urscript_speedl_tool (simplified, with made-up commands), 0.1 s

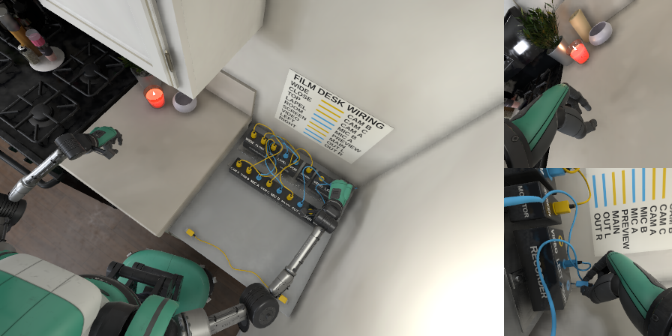R 445 922 275, 73 65 21, 1 -32 95, 1, tips 13 34 125, 16 55 126, 6 45 63, -10 44 56, -22 42 51. L -442 926 425, 0 100 -1, -26 -1 -96, 9, tips 15 -30 124, 15 -65 125, 6 -43 74, -10 -40 66, -21 -39 60. Base. Camera 1028, 8 93 36, 100 -8 0

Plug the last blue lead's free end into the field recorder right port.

right: speedl(in_tool([0.016, 0.004, 0.007, 0.04, 0.00, -0.05]), a=5)
right: rq_move(255)
right: set_thumb([0.000, 0.000, 0.000])
right: set_index([0.000, 0.000, 0.000])
right: set_middle([0.000, 0.000, 0.000])
right: set_ring([0.000, 0.000, 0.000])
right: set_little([0.000, 0.000, 0.000])
left: speedl(in_tool([0.000, 0.000, 0.000, 0.00, 0.00, 0.00]), a=5)
left: rq_move(230)
left: set_thumb([0.000, 0.000, 0.000])
left: set_index([0.000, 0.000, 0.000])
left: set_middle([0.000, 0.000, 0.000])
left: set_ring([0.000, 0.000, 0.000])
left: set_little([0.000, 0.000, 0.000])
set_base([0.000, 0.000, 0.00])
